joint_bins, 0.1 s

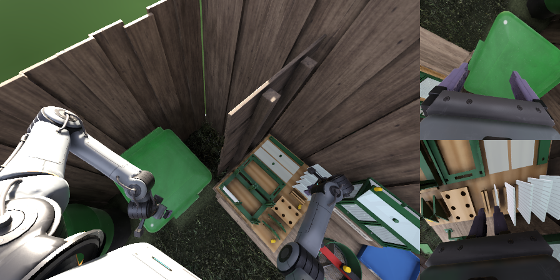R joints 23 2 14 59 23 -82 72, 531 -375 162, -1 1 -100, 95 -32 -1, 20. L joints 51 57 -120 136 -49 -58 152, 111 230 235, 0 0 -100, 0 100 0, 94. Torso joints 760. Base. Camera 212 28 1019, 35 19 -92, 48 -88 0

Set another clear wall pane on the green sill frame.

134 130 132 115 124 135 128 54 128 128 128 128 128 128 128 255 128 128 128 128
